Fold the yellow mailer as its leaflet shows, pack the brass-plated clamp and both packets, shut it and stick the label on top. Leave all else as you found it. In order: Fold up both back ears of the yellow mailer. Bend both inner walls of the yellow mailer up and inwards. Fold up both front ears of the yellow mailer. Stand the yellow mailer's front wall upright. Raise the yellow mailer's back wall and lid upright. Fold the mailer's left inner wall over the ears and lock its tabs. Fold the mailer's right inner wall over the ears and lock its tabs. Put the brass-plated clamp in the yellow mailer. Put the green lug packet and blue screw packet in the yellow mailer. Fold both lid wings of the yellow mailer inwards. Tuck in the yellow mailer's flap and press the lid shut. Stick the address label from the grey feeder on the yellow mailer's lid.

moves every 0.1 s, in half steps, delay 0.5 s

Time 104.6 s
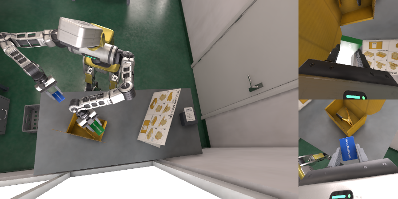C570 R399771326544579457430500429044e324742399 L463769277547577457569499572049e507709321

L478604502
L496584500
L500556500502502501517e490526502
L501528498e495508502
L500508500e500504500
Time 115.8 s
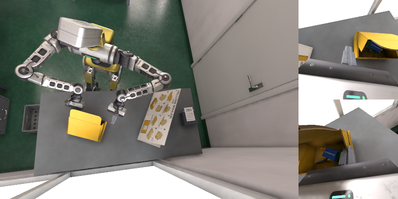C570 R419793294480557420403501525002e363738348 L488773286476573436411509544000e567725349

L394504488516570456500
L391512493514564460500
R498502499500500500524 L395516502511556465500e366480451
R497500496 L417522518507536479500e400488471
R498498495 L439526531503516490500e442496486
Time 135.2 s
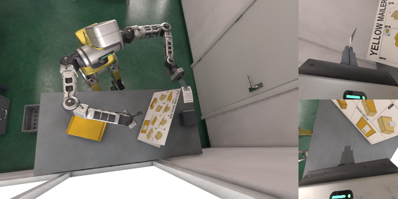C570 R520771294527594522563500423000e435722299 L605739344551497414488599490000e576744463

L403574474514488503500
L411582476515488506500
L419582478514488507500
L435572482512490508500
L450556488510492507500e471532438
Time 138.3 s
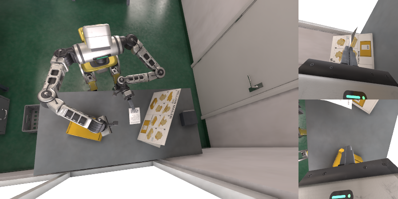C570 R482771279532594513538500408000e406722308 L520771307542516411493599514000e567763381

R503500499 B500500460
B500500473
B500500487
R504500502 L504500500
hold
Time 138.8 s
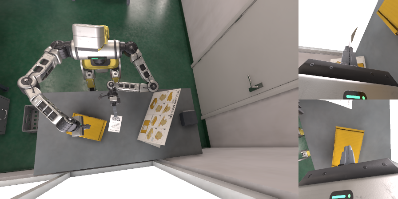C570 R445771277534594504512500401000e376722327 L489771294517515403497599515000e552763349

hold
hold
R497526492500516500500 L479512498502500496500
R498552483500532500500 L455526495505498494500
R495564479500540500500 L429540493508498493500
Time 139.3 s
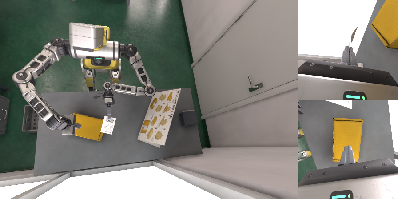C570 R439771278534594502507500400000e372722331 L483771292511515402498599515000e549763344

R495558479500536500500 L414546492508500493500
R498536487500522500500 L403550492e404528477
L398548492501502498500e401524482
R500500500500502500500 L396538496496504503500e403524492
L400526498494504508500e408522499
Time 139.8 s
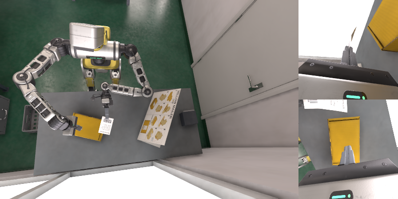C570 R438778275534594497492500400000e372724331 L477774291513518402500598518000e544765342

L416516501494502508500e421516504
L436508503495502506500e439510504
L465504502
L488502501
hold
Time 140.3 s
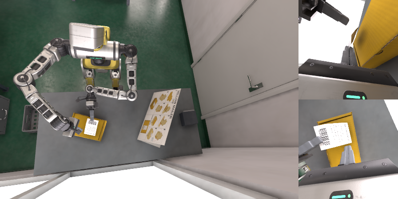C570 R438784273533594493478500402000e371727330 L451786290512518402502598519000e519772337

hold
R498512499 L499516502
R498526499 L499534506
R498542499 L499538511
R501550498 L499530511
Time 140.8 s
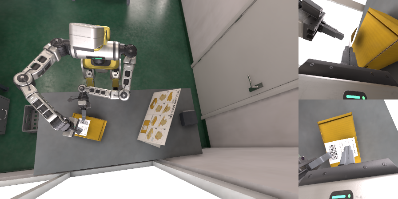C570 R438784273533594493478500402000e371727330 L439788290510516402498599516000e505774338

R502552501 L498522508
R500546500 L499516506
R500538500 L500508504
R500528500
R500516500
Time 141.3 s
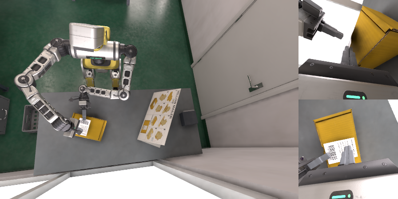C570 R438790273533594493478500402000e371729330 L439794292510516402498599516000e505777339

R500514500 L500500500500500500514
R500516500 L500494500
L500490500
L498492504
L498496508
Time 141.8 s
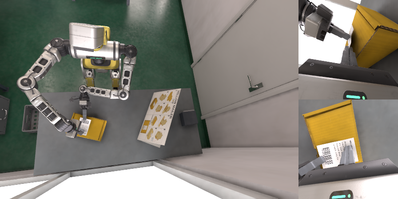C570 R438799273534594492478500402000e371734329 L439796293510516402499599516000e505779340

L497498523
R500512500 L495496540
R501500503 L496492547e487502502
R502488510 L496490543
R508486533e484478510 L498494526
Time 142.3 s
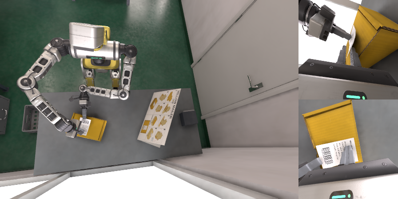C570 R438799273534594492478500402000e371734329 L439795294510515402498599515014e505779340

R512490551
R509512543
R503526520
R500524504
L500500500
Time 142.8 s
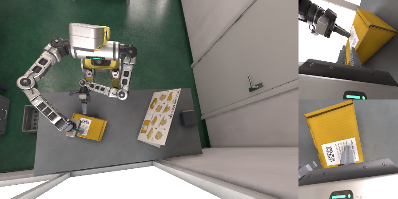C570 R438798275533594493478500402000e371734329 L438793304510516402498599516014e503779341

R500500504
R502488513
R508484536
R513492554
R509512543
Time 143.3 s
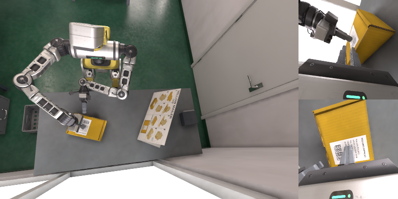C570 R440800282534594492478499402000e367732331 L438793304510515402498599515014e502780341

R503526520
R502524505
hold
R501500503
R498482499
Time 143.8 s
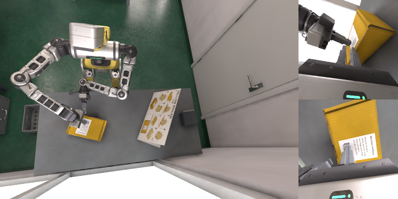C570 R441798290533594492478500402000e365730333 L438793304510516402498599515014e502780341

R489452487
R474426473500500500540e490472511 L499494502500500500516
R458424460e486470513 L499478502e501502503
R451432456500498500540 L499460502500500500530e500506504
R457450466500498500529 L499456502e499510506
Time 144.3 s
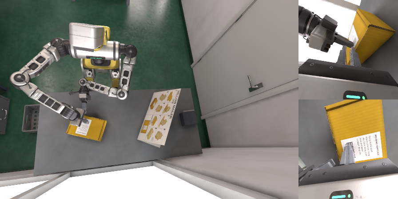C570 R442800291533594493478500402000e364730333 L438793304510516402498599516014e502780341

R471468478500500500500 L499460502e499510506
R487486491 L502474501e498506504
hold
L500500500
hold
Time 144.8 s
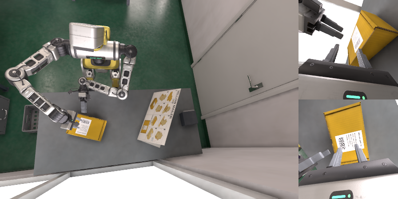C570 R432782283533594493479500402054e362724336 L438787304510516402498599516055e502780342

hold
hold
hold
L500502500
hold
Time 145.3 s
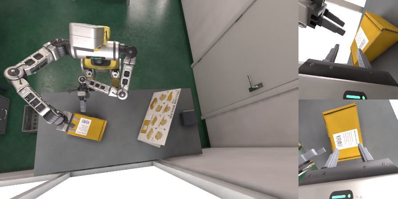C570 R430780281533594493479500402059e361724336 L438783305510516402498599516055e502782342

hold
L500500500
hold
hold
hold
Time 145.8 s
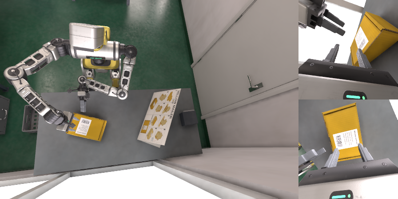C570 R430780281533594493479500402059e361724336 L438783305510516402499599516055e502782342

done
